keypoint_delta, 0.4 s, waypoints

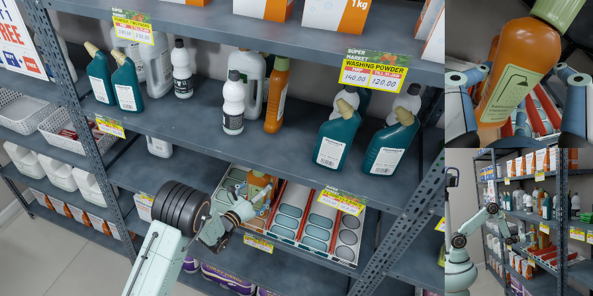R 135 883 716, 65 -1 76, 76 1 -65, 91, tips 0 -53 145, 45 30 146, -44 31 147. Base. Camera 1071, 0 69 72, 100 0 0

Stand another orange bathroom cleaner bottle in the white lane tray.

R511529520512501490489500508t500531494i488476497m511483499 B500500500
